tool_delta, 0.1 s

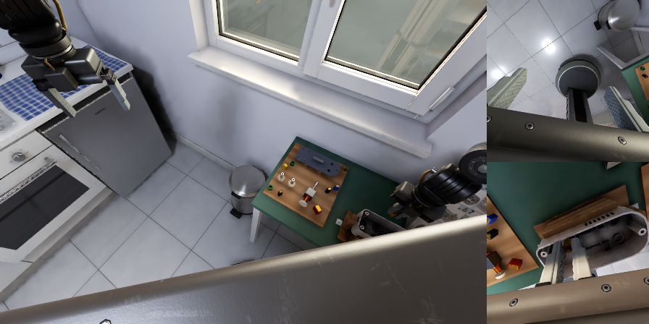R 491 634 219, 0 100 1, 71 0 -71, 13. L -334 317 358, 0 100 0, 98 0 18, 110. Base. Camera 799, 0 84 55, 100 0 0

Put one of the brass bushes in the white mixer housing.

R494563503500500505493 L500499500 B500500500
